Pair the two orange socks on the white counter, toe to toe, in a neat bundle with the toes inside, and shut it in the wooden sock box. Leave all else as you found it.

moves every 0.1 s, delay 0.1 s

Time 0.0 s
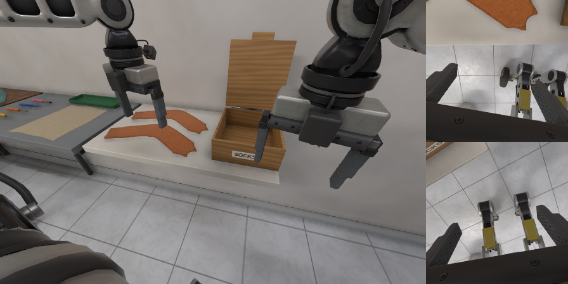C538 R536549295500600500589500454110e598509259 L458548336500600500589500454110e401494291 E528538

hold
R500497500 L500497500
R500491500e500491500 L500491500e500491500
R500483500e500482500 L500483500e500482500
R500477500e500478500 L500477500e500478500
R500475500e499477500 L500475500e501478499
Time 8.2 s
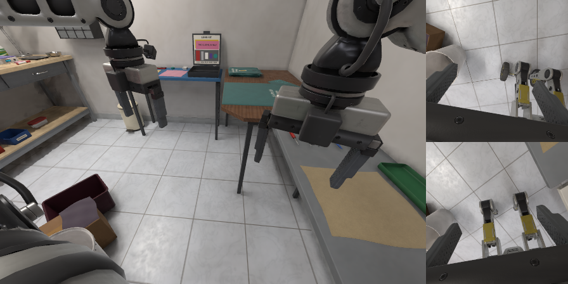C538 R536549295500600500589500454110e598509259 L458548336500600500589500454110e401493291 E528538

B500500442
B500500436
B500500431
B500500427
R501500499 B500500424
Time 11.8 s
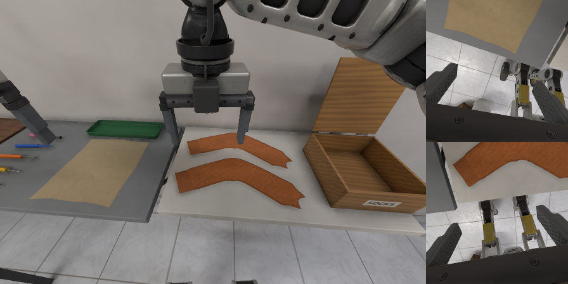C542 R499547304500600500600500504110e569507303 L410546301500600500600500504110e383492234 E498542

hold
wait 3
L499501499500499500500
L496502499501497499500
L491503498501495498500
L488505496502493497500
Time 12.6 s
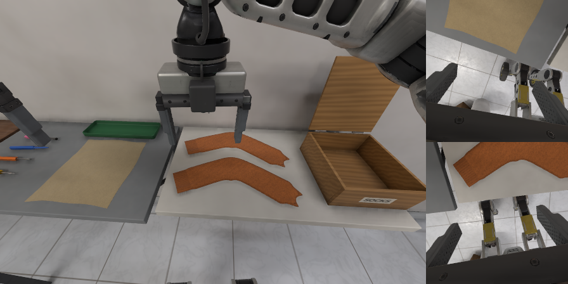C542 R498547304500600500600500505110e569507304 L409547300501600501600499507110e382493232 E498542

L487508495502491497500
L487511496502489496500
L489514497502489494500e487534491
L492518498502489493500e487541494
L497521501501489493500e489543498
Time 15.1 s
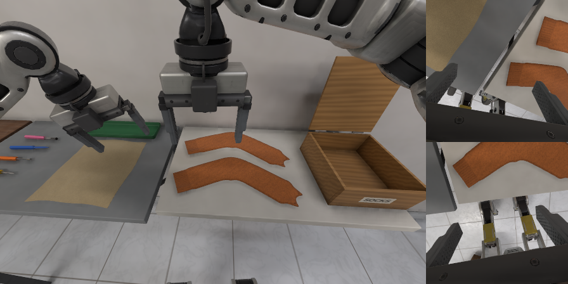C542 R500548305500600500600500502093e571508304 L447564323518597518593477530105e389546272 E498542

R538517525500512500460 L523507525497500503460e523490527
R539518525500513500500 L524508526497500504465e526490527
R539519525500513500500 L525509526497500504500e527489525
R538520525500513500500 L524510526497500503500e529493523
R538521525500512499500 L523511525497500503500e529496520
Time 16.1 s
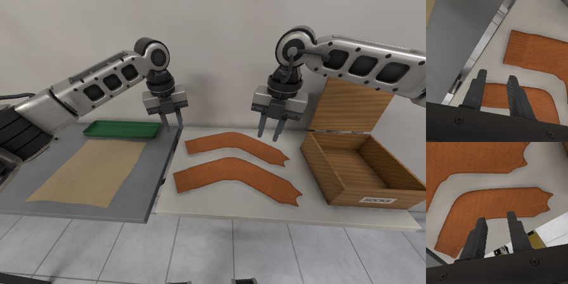C542 R542570333500600499590500456030e601523293 L472576350505600505595494532030e420539297 E498542

R531533521501512500500 L517527518497500503500
R527536518501509499500 L513530515
R523538515500505499500 L510530511499500501500
R514535510500502500500 L505527506
R508530505 L503521502
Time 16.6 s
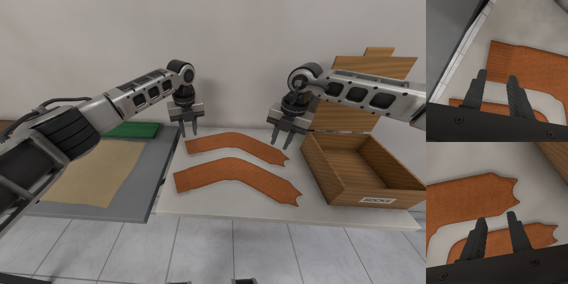C542 R558589344500600499580499440030e606531290 L480591359500600500595500532030e437542301 E498542

R503517501 L501512501
hold
R499500500
hold
hold
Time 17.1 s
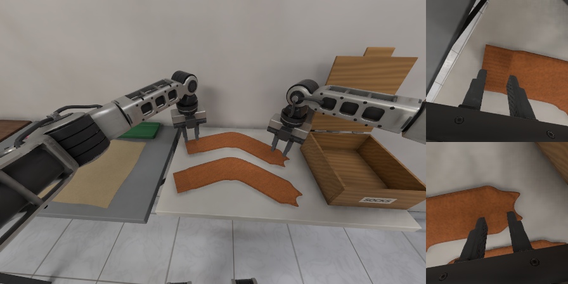C542 R560597345500600500580500440030e606535290 L481597360500600500595500532030e439544301 E498542

hold
R501510499500501500500 L501510500
R502520499 L501520500
R501520499e499505500 L501521499
R500514500e499503500 L500515500
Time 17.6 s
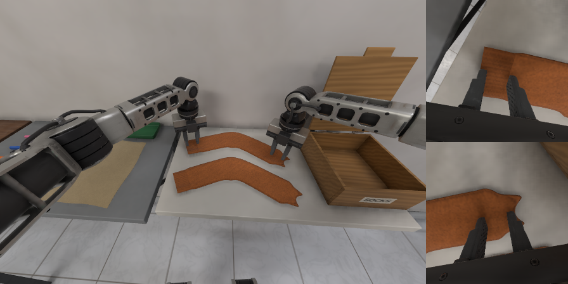C542 R560603344500600499579500439030e606537290 L481602360500600500595500532030e440546300 E498542

R500507500e499501501 L500507500
hold
hold
hold
R496504504500500500490 L506503502500501500490
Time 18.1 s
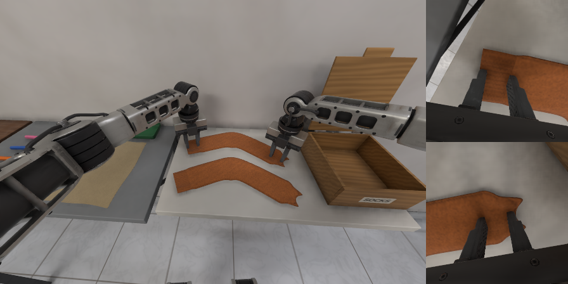C542 R560604345500600500579500439030e606537290 L481604360500600500595500532030e441548300 E498542

R491504507500500500490 L511502504500501500490
R493504505499500500490 L509502503500500500490
R498504501499500500490 L504502501500500500490
R499504500500500500490 L501503500500500500495
R500504500500500500492 L500503500500500499495
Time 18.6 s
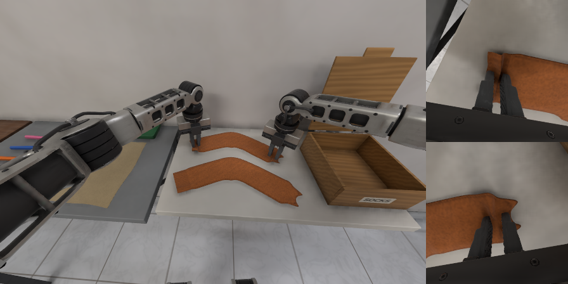C542 R557604347500600500579501439010e603537292 L484604361500600501595500531011e445547301 E498542

R501504499499500500495
R501504499
hold
L500503500499500500490
hold
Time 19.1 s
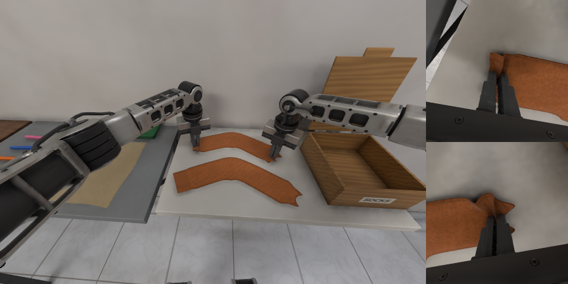C542 R557604347499600500579501439002e603537292 L484604361501600501595499531004e444547301 E498542

hold
R501493497 L500491498500499501500
R501481495499499499500 L499479495
R500470492 L498468491500499500500e484486502
R498465489500499500500 L498465486
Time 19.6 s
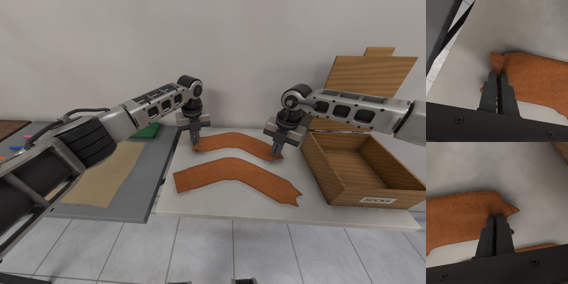C542 R557597344500600500580500440002e605534291 L484596358500600501595500532004e440544301 E498542

R499465483 L498465480
R499468477500499500500 L497469473499499500500
R498478469500499500500 L495479465
R497490462500499500500 L494492459499499500500
R498503459499499500500 L495503457499499500500e471504491
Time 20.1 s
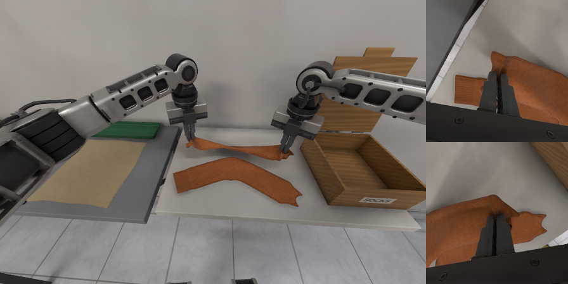C542 R557583332500600500581500441002e610529286 L482583345500600501594500533004e429542300 E498542

R497512461499499500500 L495510458499499500500e471500490
R497521466499499500500 L495520463499498500500e478507490
R497527472 L496528469
R498529481500499500500 L498531478
R498528488 L499529486
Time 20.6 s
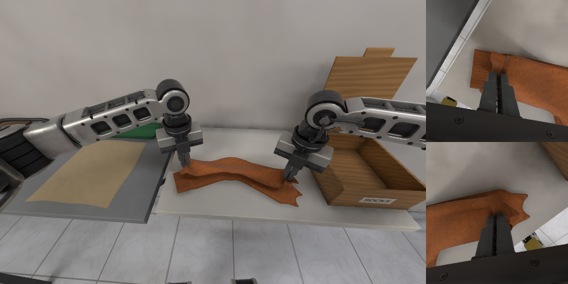C542 R555593314500600500582500443002e617532278 L480592325500600500594500535004e416546294 E498542

R499525493 L499526492500499500500
R500520495 L499521496
R500511498 L500512498
R500503500500499500500 L500504499
hold
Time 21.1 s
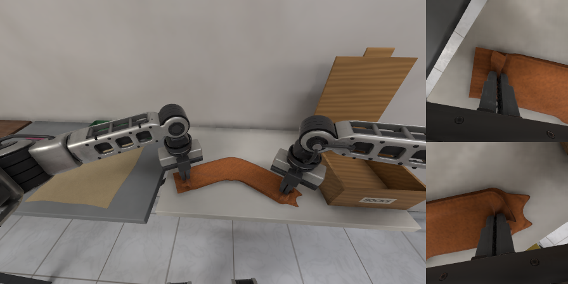C542 R555603311500600500582500443002e618536277 L480603321500600500593500536004e414553291 E498542

hold
hold
R506501496500500500534 L493501498500500500532
R511502492 L487502495
R509502493 L490502496
R503500498500500500514 L497499499
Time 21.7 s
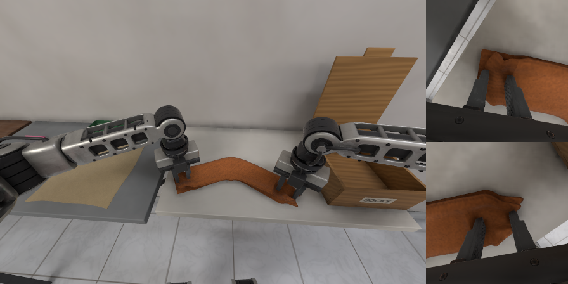C542 R557603309500600500583500444036e619536275 L477603320500600501593500536036e411553289 E498542

R498493502 L499488500
R494486504 L500477500
R490487506 L500475500
R490493507e493496511 L500478500
R493497504e496496507 L500487500
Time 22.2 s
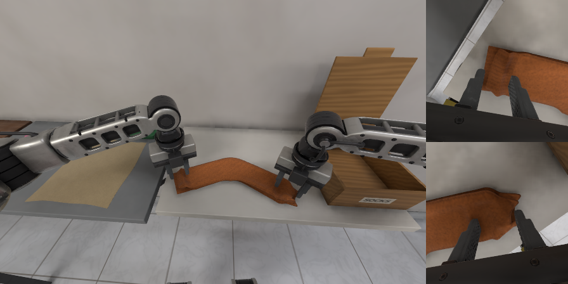C542 R556599310500600500583500444050e619535276 L476596320500600501593500536036e410550290 E498542

hold
hold
hold
R500508500
R500515500
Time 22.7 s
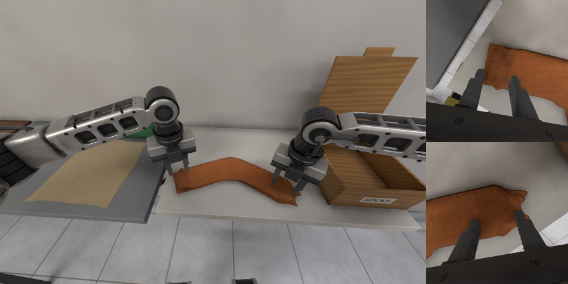C542 R554599311500600500583500444050e617534278 L476592320500600500593500536036e410548290 E498542

R500514500
R499510501500500500460
R496505504500500500490
R492502506500500500490
R490502507500500500490
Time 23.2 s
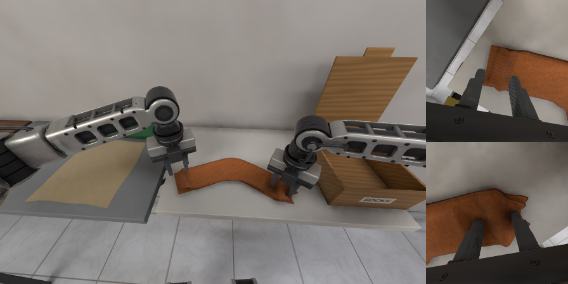C542 R553604312500600500583500444040e616536279 L476592320500600501593500536036e411548291 E498542

R490502507500500500490
R494502504499500500490
R497502501499500500490
R499502500500500500490
R500502500500500500490
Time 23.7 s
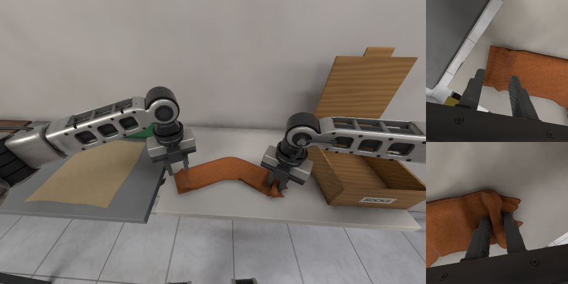C542 R549604315500600500583500444011e613537283 L476592320500600500593500536036e410548291 E498542

R501502499500501500494
R501502499500501500495
hold
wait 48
R494489501499495500500 L488489500500501500500e491490497
R486476503499489500500 L475477500500503500500
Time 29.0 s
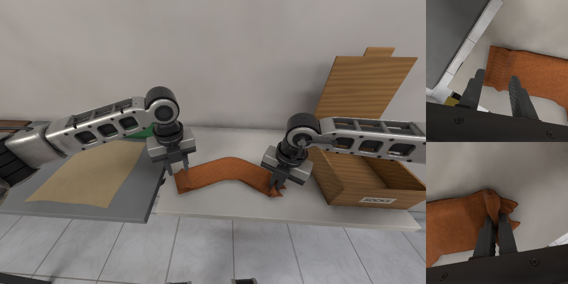C542 R549604314500600501582500443007e613537283 L476592320500600500593500536036e411548291 E498542

R477469505500486500500 L466472499500504500500
R473469506500486500500 L461473499499504500500
R469472507500486500500 L458475500500504500500e471481480
R465475508500485500500 L455478499500504500500e471477477
R462481509500485500500 L454480498500504500500e471482473
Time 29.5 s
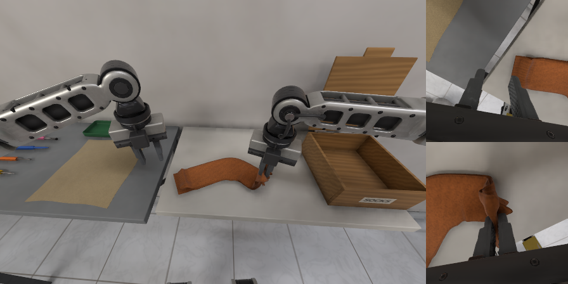C542 R536589317500600500594500465007e604532292 L457579320500600501595499530036e397539282 E498542

R460489509500485500500 L454483499499504500500
R458497509500485500500e462495520 L454485500499504501500
R458503509500484500500 L455487499500504501500
R460511509500484500500 L460490499500504500500
R462519508501485501500 L469494500500503500500
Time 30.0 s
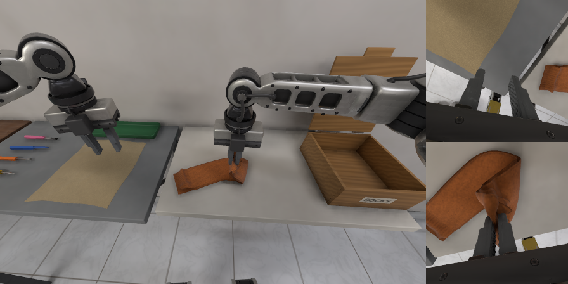C542 R514584322500600499600499494006e584528303 L432569319500600500598500522036e384533268 E498542

R466525508501485501500 L483497500
R471528507500485501500
R479528505500487500500 L500500500
R486523503501490500500
R492513501501494501500
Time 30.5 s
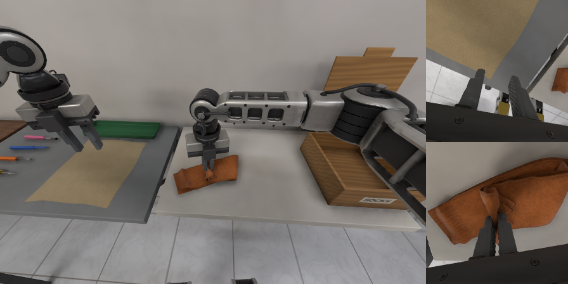C542 R497597326501600499598500521006e566535307 L423567318500600500598500520036e381532263 E498542

hold
hold
R501500500500500500500
hold
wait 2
R494498498500500500540
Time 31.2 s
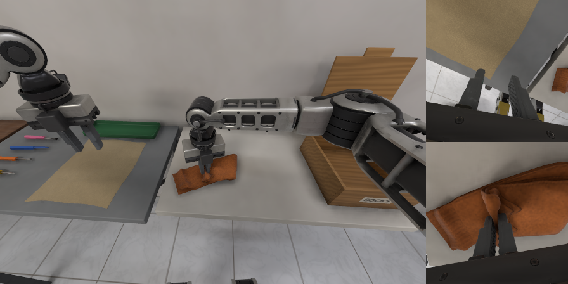C542 R495600326500600500596500526006e564537307 L423567318500600500598500520036e381532263 E498542

R490494497500500500534
R495483498500502502500
R505472501500506505500
R517471505499510508500
R525476507499512510500
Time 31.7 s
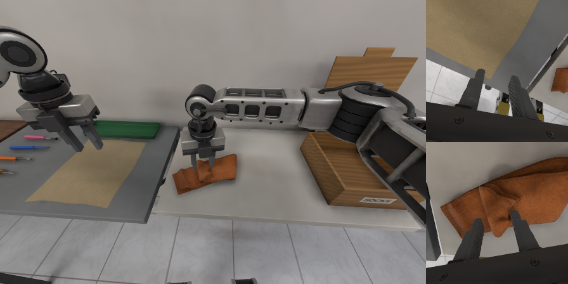C542 R495591325495600500598505520040e565534307 L423567318500600500598500520036e381532263 E498542

R532487509499513510500
R535496510500514510500
R536504509500514511500
R534510509499513511500
R526517507499512509500
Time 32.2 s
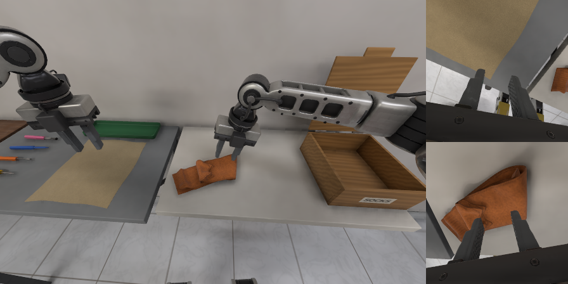C542 R513588331475597503597525495040e590535300 L423567318500600500598500520036e381532263 E498542

R515520505500510508500
R507514502
R503505500500502501500
hold
hold
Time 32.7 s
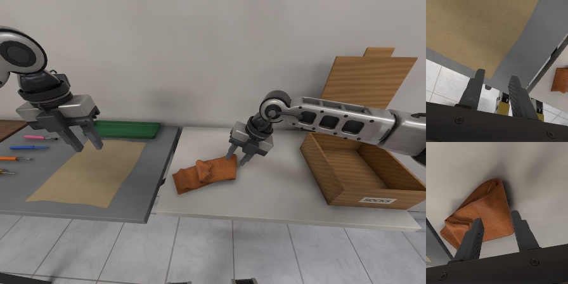C542 R519594332466594506592534483040e600541293 L423567318500600500598500520036e381532263 E498542

R499510503500497500500
R498519506500496500500
R498519504500497500500
R499514501500499500467
R501508500
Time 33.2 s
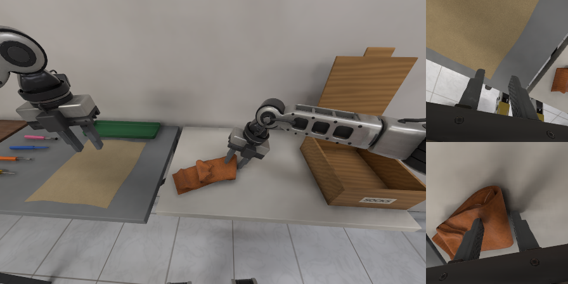C542 R518601334466594505593534487040e599543294 L423567318500600500598500520036e381532263 E498542

R502505500
R503503500
R504503500
R503503499
hold
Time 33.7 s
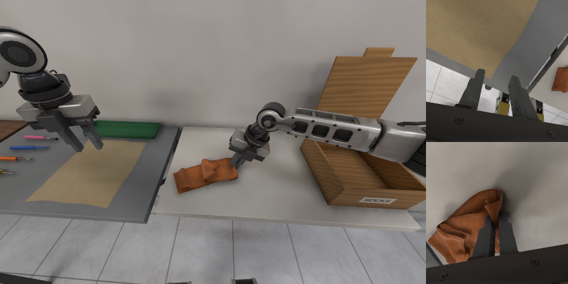C542 R519603334466594505593535487008e599545294 L423567319500600500598500520036e381532263 E498542

hold
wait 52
R494488497499494496500
R487474495499489493500
R479467493500487491500
R475467491500487490500
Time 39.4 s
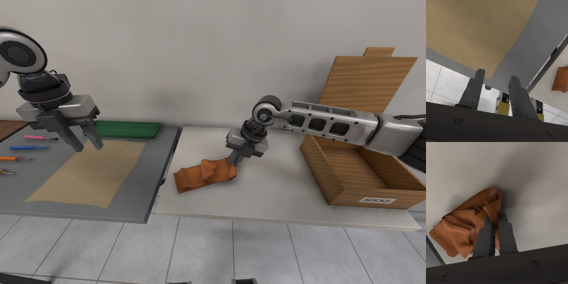C542 R517597333470595502595530495007e596542296 L423567318500600500598500520036e381532263 E498542

R471471489500486491500
R468477488501485491500e460480517
R465485487501485490500e455483515
R462493486502485490500e452487512
R462503486503485491500
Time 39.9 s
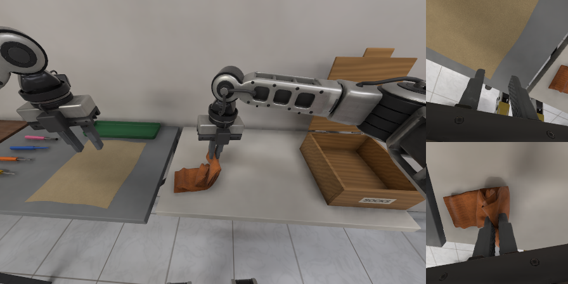C542 R500584327489599497597512521007e575532306 L423568319500600500598500520036e381532263 E498542

R464512486503484491500
R467521488504484491500
R471527490505485492500
R478528492504487493500
R485525494504489494500
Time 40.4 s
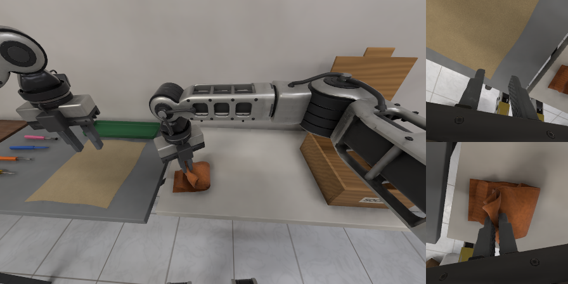C542 R481591319506600503587493549007e549531307 L423567318500600500598500520036e381532263 E498542

R492515497
hold
R500500500500500500500
hold
hold
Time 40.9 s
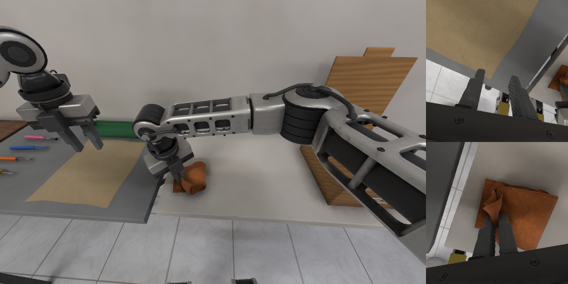C542 R477598318512599508581486557007e542534306 L423567318500600500598500520036e381532263 E498542

hold
R500500500500500500523
R497500498
R494499497500501501500
R496490499499505503500
R501480501498510504540
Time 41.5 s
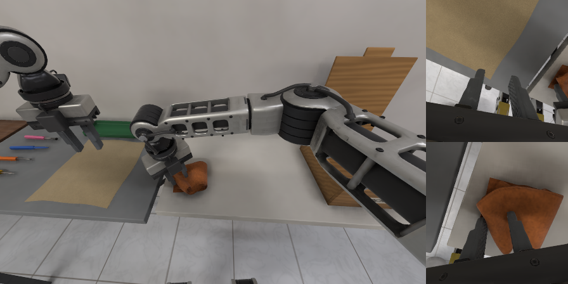C542 R476598317511599508581486556030e541534306 L423567318500600500598500520036e381532263 E498542

R508476503497513505540
R513479505497514506540
R517487508497513506540
R518495508497511505500
R512499505498507502500
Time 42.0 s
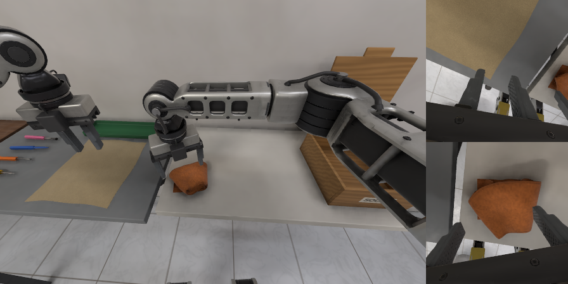C542 R481588319502600501593497537110e551530308 L423567318500600500598500520036e381532263 E498542

hold
R499500500500500500500
hold
R500502500
R502510499500501500500
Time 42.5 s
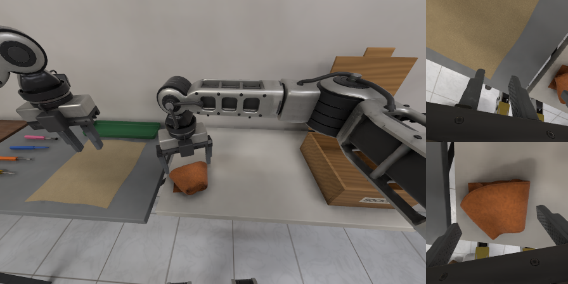C542 R483587321500600500595500531110e554531308 L423567318500600500598500520036e381532263 E498542

R503519498500503500500
R503524498500504500500
R502525499500504500500
R501523500500503500500
R500520500
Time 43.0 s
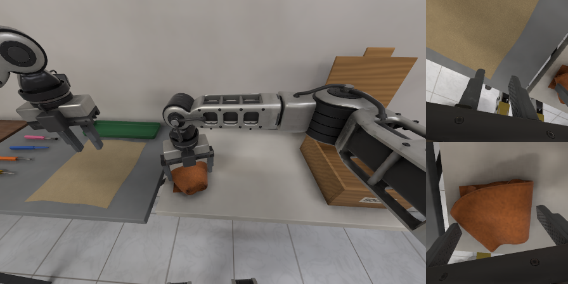C542 R485597320500600500597500526110e555536308 L423567318500600500598500520036e381532263 E498542

R500515500
R500511500
hold
R502505500500501499500
R501505500500501499460
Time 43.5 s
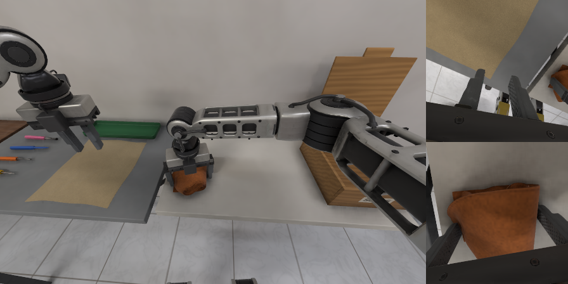C542 R484604320499600500597501525110e555539307 L423567319500600501598500520036e381532263 E498542

R501504500500500498460
R502504500500500498460
R503504500500500498490
R503504500500500498490
R502504500500500498490
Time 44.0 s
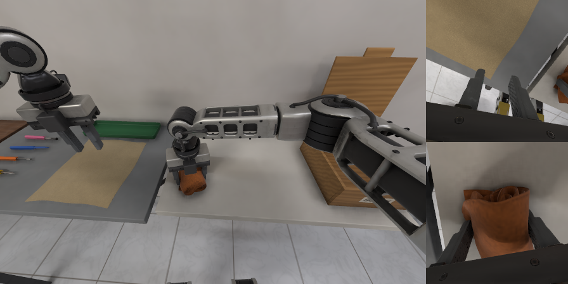C542 R484604320498600500597502525071e556539307 L423567319500600500598500520036e381532263 E498542

R502505500500500498490
R502505500500500498490
R502505500500500498490
R502505500500500498490
R502505500500500498490
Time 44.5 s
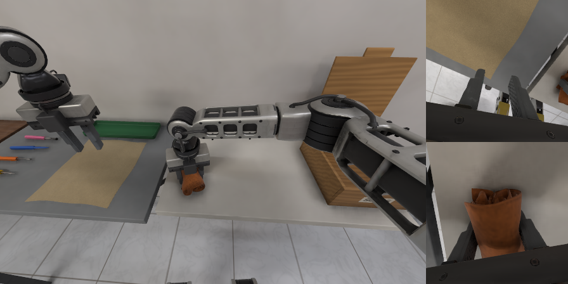C542 R484604320498600500597502525041e555539307 L423567319500600500598500520036e381532263 E498542

R502505500500500498490
R502505500499500498490
R502504500499501499490
R502505500500501499490
R502505500500500498492
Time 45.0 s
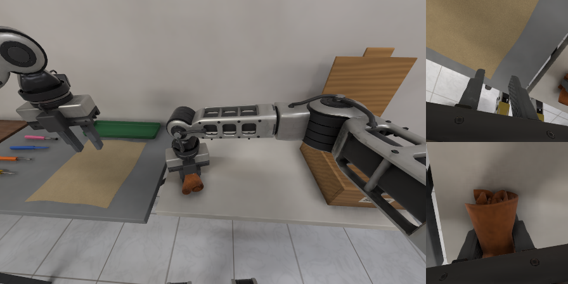C542 R484604320499600500597501525026e555539307 L423567319500600500598500520036e381532263 E498542

hold
hold
hold
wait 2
R506489500
R511473500
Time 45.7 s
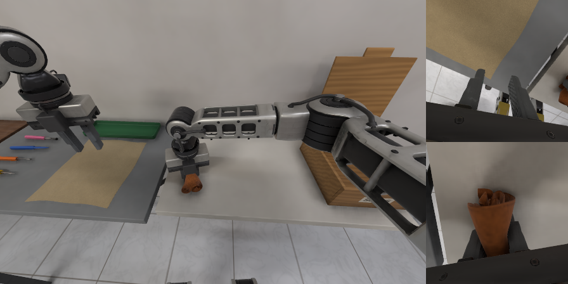C542 R485602320500600500597500525024e556538307 L423567318500600500598500520036e381532263 E498542

R515459501
R521453501500501500500
R529455501500502500500
R536460501499503500500
R543468502499503499500
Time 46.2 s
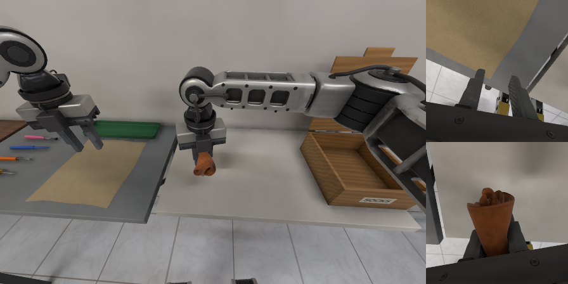C542 R496581320500600500597500522024e566528307 L423567318500600500598500520036e381532263 E498542

R548475502500503499500
R551483502500503500500
R553490502500503500500
R554493502499503499500
R555495502499503499500
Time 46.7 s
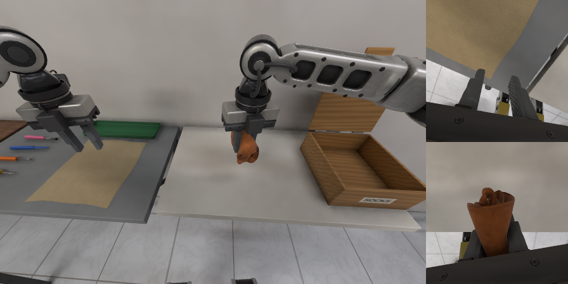C542 R524570322499600500599501517023e590523300 L423567318500600500598500520036e381532263 E498542

R555496502500503499500
R555497502500503499500
R554498503500503500500e534500468
R554498503500503500500e531501467
R555498502500504499500e526501468
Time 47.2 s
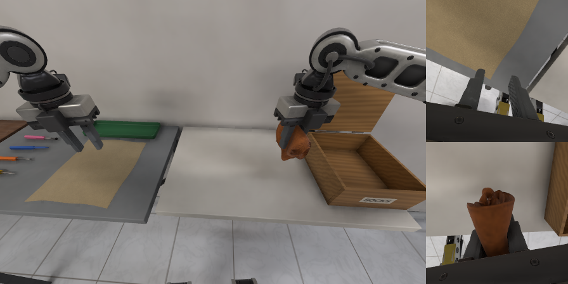C542 R554568323499600500599501511023e612524285 L423567318500600500598500520036e381532263 E498542

R555500502500504499500
R554501502500503500500
R554502503500503500500
R555504503500502499500
R554507502
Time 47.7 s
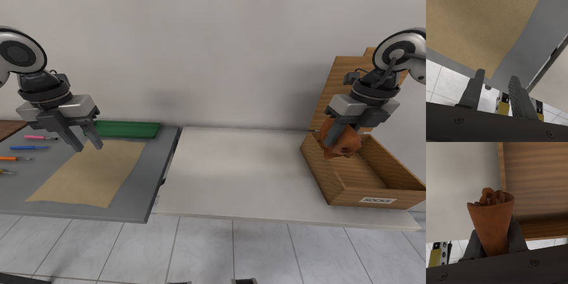C542 R585569325499600500600501506023e624526267 L423567318500600500598500520036e381532263 E498542

R551511502
R547516502
R538520502
R526520501
R513512501
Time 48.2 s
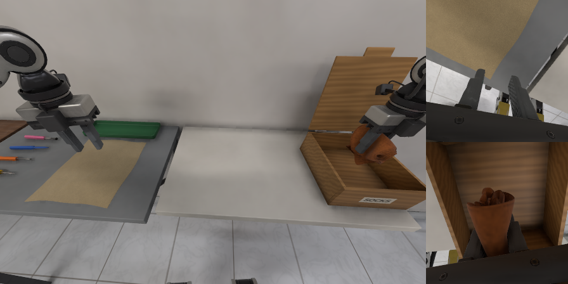C542 R609577326500600500600500506023e628529257 L423567318500600500598500520036e381532263 E498542

R504504500
hold
hold
R499500500500501500500
hold
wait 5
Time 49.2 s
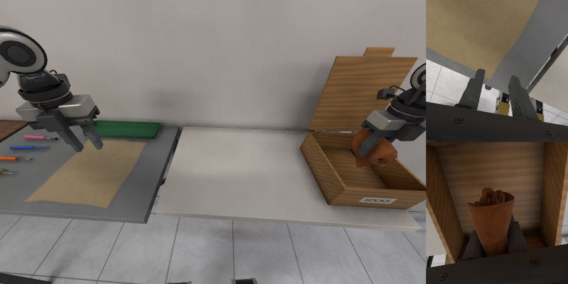C542 R611579326500600500600500505023e629529256 L423567318500600500598500520036e381532263 E498542

hold
R500511500
R500523499
R501530498
R501532499
R501531500
